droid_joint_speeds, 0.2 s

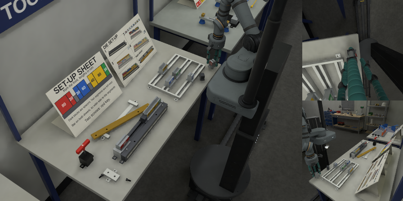R joints 96 -66 46 127 -1 8 23, 297 -303 910, 0 0 -100, -83 -56 0, 54. Torso joints 883. Base. Camera -221 1310 2295, 36 -58 -73, -85 -53 0

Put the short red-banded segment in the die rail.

[0.00, 0.00, 0.02, 0.00, 0.01, -0.03, 0.01, 0.58, 0.000, 0.000, 0.000, 0.00]
